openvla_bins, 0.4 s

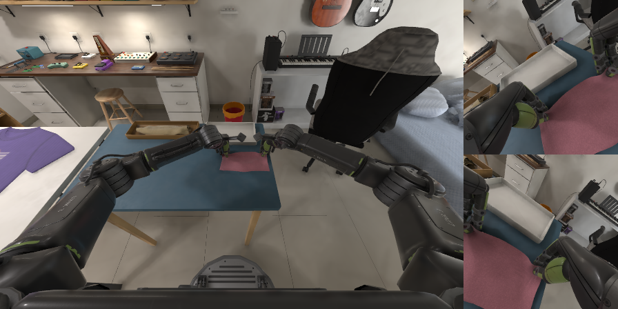R 146 -8 719, -13 66 74, -6 -75 66, 0, tips 16 38 125, 23 51 126, 4 51 126, -12 47 122, -28 49 109. L -23 -6 717, 13 66 74, -6 75 -66, 0, tips 16 -37 126, 22 -51 126, 4 -52 126, -13 -47 122, -27 -48 109. Base. Head 0 49. Camera 1333, 0 -66 -75

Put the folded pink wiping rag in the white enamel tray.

129 114 119 128 125 128 0 128 128 128 128 128 128 128 128 128 128 128 128 128 128 128 127 115 120 128 128 128 0 128 128 128 128 128 128 128 128 128 128 128 128 128 128 128 128 128 128 128 128
